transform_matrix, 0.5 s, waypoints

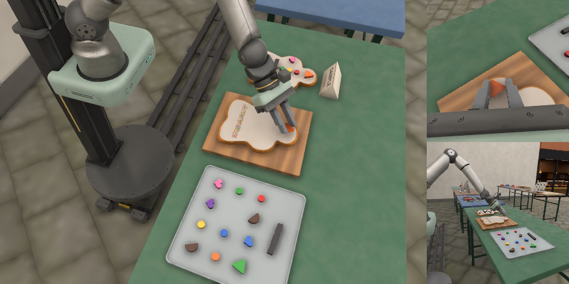R 654 -68 66, 62 -38 -69, -52 -86 1, 26. Camera 624 -662 783, -17 55 -82, 95 31 1
matrix: 0.591 -0.517 0.619 0.654 -0.351 -0.856 -0.379 -0.068 0.726 0.007 -0.687 0.066; gripper: 0.026

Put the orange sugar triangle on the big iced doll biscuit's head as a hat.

matrix: 0.590 -0.517 0.620 0.656 -0.353 -0.856 -0.378 -0.065 0.726 0.005 -0.688 0.049; gripper: 0.022
